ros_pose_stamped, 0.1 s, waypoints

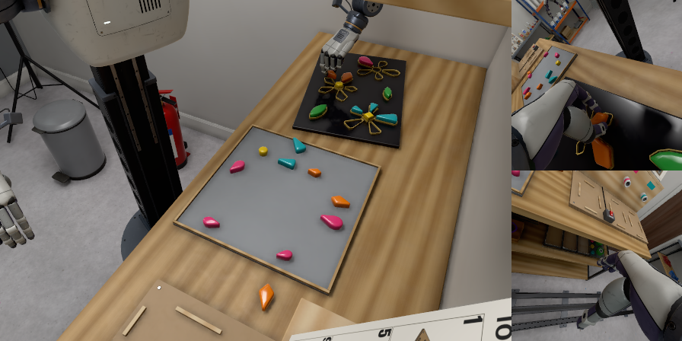R 190 -370 85, 0 0 -100, 100 0 0, 96, tips 15 -12 123, 21 106 124, 4 106 125, -13 107 122, -28 104 102. L 152 578 51, 0 0 -100, 0 100 0, 10, tips 15 -28 124, 15 -61 126, 7 -45 62, -10 -43 56, -22 -42 51. Base. Camera 876 -247 724, -56 40 -73, 60 80 -2
right_pose: {position: {x: 0.1901, y: -0.3699, z: 0.0851}, orientation: {x: -0.707, y: -0.707, z: 0.000, w: 0.000}}
right_gripper: {position: 0.0960}
right_thumb: {thumb_x: 0.0149, thumb_y: -0.0120, thumb_z: 0.1231}
right_index: {index_x: 0.0211, index_y: 0.1057, index_z: 0.1242}
right_middle: {middle_x: 0.0039, middle_y: 0.1063, middle_z: 0.1253}
right_ring: {ring_x: -0.0125, ring_y: 0.1067, ring_z: 0.1216}
right_little: {little_x: -0.0281, little_y: 0.1044, little_z: 0.1022}
left_pose: {position: {x: 0.1522, y: 0.5784, z: 0.0513}, orientation: {x: 0.001, y: -1.000, z: -0.001, w: 0.001}}
left_gripper: {position: 0.0101}
left_thumb: {thumb_x: 0.0151, thumb_y: -0.0283, thumb_z: 0.1244}
left_index: {index_x: 0.0154, index_y: -0.0614, index_z: 0.1255}
left_middle: {middle_x: 0.0067, middle_y: -0.0455, middle_z: 0.0624}
left_ring: {ring_x: -0.0102, ring_y: -0.0431, ring_z: 0.0561}
left_little: {little_x: -0.0220, little_y: -0.0421, little_z: 0.0505}
base: {forward: 0.0000, left: 0.0000, turn_left: 0.000}

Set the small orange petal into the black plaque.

right_pose: {position: {x: 0.1901, y: -0.3697, z: 0.0853}, orientation: {x: -0.707, y: -0.707, z: 0.000, w: 0.000}}
left_pose: {position: {x: 0.1526, y: 0.5756, z: 0.0393}, orientation: {x: 0.003, y: -1.000, z: -0.003, w: 0.001}}
left_gripper: {position: 0.0000}
left_thumb: {thumb_x: 0.0162, thumb_y: -0.0380, thumb_z: 0.1217}
left_index: {index_x: 0.0173, index_y: -0.0524, index_z: 0.1227}
left_middle: {middle_x: 0.0067, middle_y: -0.0456, middle_z: 0.0626}
left_ring: {ring_x: -0.0103, ring_y: -0.0433, ring_z: 0.0561}
left_little: {little_x: -0.0214, little_y: -0.0417, little_z: 0.0509}
base: {forward: 0.0001, left: -0.0001, turn_left: 0.000}
